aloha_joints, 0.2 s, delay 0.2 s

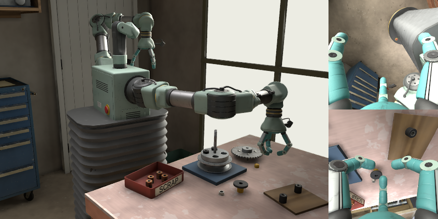R joints 104 79 -104 89 -134 119 -89, 398 -583 133, -10 -13 -99, -52 -84 16, 36, tips 0 -26 132, 22 13 132, -22 13 132. L joints -8 136 45 120 -71 107 -72, 291 248 398, 0 0 -100, 0 -100 0, 142, tips 0 82 147, 71 -41 147, -71 -41 147. Torso joints 315. Base. Camera -576 -1396 636, 50 83 -26, 86 -51 0
[-0.146, 2.365, 0.778, 2.102, -1.234, 1.870, -1.260, 1.00, 0.000, 0.082, 0.147, 0.071, -0.041, 0.147, -0.071, -0.041, 0.147, 1.821, 1.373, -1.821, 1.552, -2.340, 2.076, -1.550, 0.25, 0.000, -0.026, 0.132, 0.022, 0.013, 0.132, -0.022, 0.013, 0.132, 0.315, 0.000, 0.000, 0.000]

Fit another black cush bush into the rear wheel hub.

[-0.146, 2.365, 0.777, 2.102, -1.235, 1.870, -1.260, 1.00, 0.000, 0.082, 0.147, 0.071, -0.041, 0.147, -0.071, -0.041, 0.147, 1.661, 1.254, -1.808, 1.065, -2.200, 1.825, -1.795, 0.25, 0.000, -0.025, 0.131, 0.022, 0.012, 0.132, -0.022, 0.013, 0.132, 0.315, 0.000, 0.000, 0.000]
